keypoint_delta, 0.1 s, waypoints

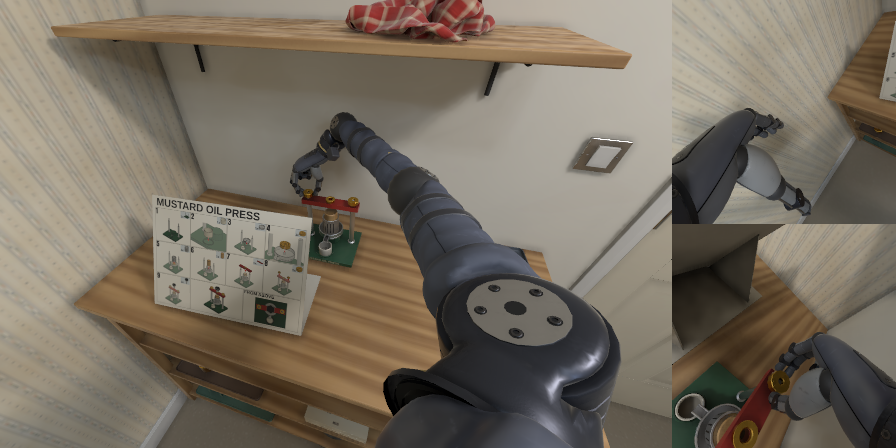R -85 475 696, 0 100 -1, -100 0 9, 27, tips 15 25 124, 24 67 125, 6 66 125, -10 41 66, -22 39 59. L -543 240 75, 0 100 0, 73 0 -68, 96, tips 15 12 123, 21 -106 124, 4 -106 125, -13 -107 122, -28 -104 102. Base. Head -47 41. Camera 667, 0 66 75, 100 0 0

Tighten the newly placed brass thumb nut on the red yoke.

R500500501481499498518499502t503526492i499490497m500491496r500500497l501501498 L500500500 B500500500 E501500
